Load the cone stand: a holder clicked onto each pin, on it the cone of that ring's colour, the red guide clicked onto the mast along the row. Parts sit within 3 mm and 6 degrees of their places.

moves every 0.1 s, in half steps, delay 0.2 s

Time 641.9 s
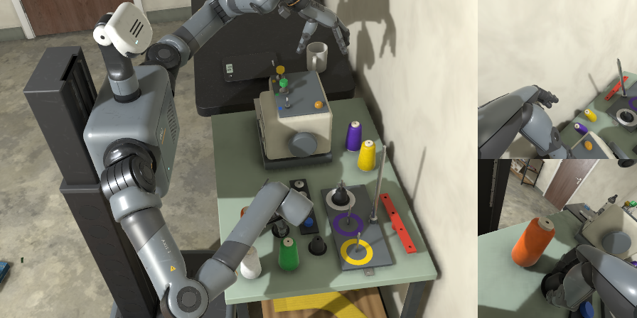C544 R505791479500600500478500598029t516523624i525568625m506570625r486564621e451744394 L541693552500600500400500504096t517513622i529394623m506393625r482393621e472693616

R497470501t506537484i498475491m500485495r500499500
R502446497500504500500t505530489i498479493m500486496r500497500
R510426492500510500500e508468484
R529420487500516500500t506530489
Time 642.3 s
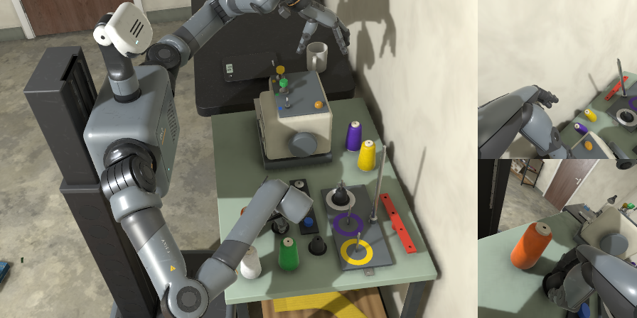C544 R505787479500600500479500598025t515527623i525567625m506571625r486563621e452743394 L541693552500600500400500504096t517513622i529394623m506393625r482393621e472693616

R558424489500520500500
R582438492502522501500t506529489i498480493m500487495
R596452496500524500500
R603466500499528502500t505528490i498480494
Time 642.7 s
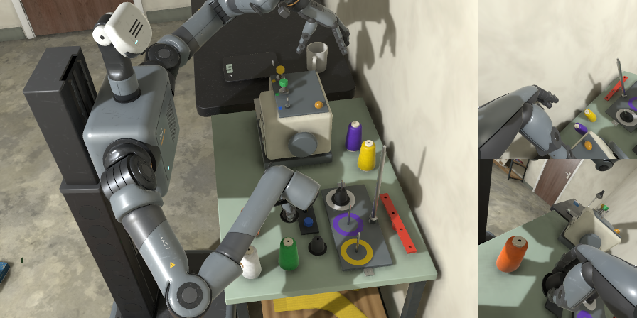C544 R514771477501600500491500600026t516526623i525567625m506570625r486561621e455737392 L541693552500600500400500504096t517513622i529394623m506393625r482393621e472693616

R606476504500528500500t505531488i498479493m500487495
R603486508501530498500t506535486i498476492m500485495
R600492510499530497500t506539483i498474490m500484494
R587498512498528499500t506540482i498473490
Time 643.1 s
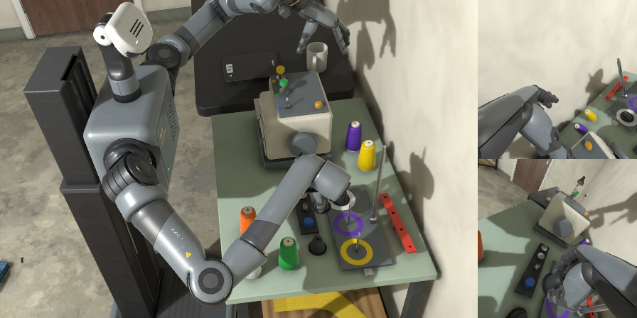C544 R536764477499600500511500599026t517526623i525567625m506570625r486561621e467734399 L541693552500600500400500503096t517513622i529394623m506393625r482393621e472693616

R564502511498520499500t506539482
R538502507499512497500t507538483i498474490
R515502502501506498500
Rt507534486i498477492m500485495
